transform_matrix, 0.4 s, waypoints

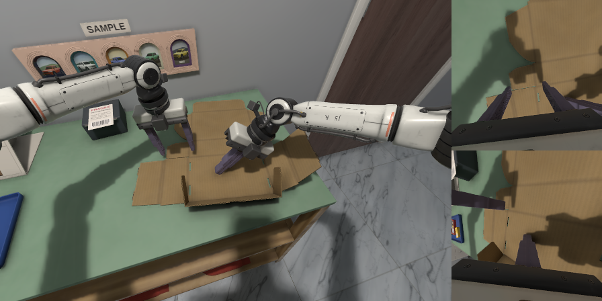R 500 2 776, -3 58 -81, 6 -81 -58, 0. L 568 135 800, 1 -11 -99, 7 -99 11, 85. Base. Head -2 50. Camera 144 -3 1286, 64 -2 -77, -4 -100 0
right matrix: 0.998 0.060 -0.035 0.500 0.069 -0.811 0.582 0.002 0.007 -0.583 -0.813 0.776; gripper: 0.000
left matrix: 0.998 0.068 0.011 0.568 0.069 -0.991 -0.111 0.135 0.003 0.112 -0.994 0.800; gripper: 0.085
base: 0.000 0.000 0.000
head: -0.037 0.874

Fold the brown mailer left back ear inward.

right matrix: 0.998 0.059 -0.037 0.499 0.069 -0.820 0.568 0.002 0.003 -0.569 -0.822 0.759
left matrix: 0.997 0.072 0.001 0.585 0.072 -0.996 -0.052 0.140 -0.003 0.052 -0.999 0.792
